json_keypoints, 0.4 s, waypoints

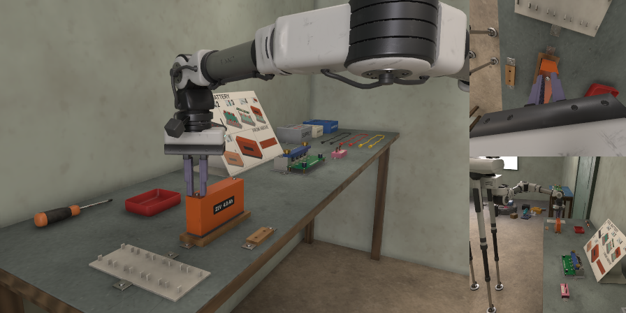R 744 231 107, 0 0 -100, 89 46 0, 14. Base. Camera 318 763 323, 52 -82 -22, -85 -53 -1
{"arm": {"points": [743.9, 231.2, 227.4, 729.1, 223.4, 107.4, 759.5, 239.3, 107.5]}, "base": [0.0, 0.0, 0.000]}

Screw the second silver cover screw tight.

{"arm": {"points": [744.2, 230.9, 227.7, 738.2, 223.3, 107.7, 750.7, 239.3, 107.7]}}
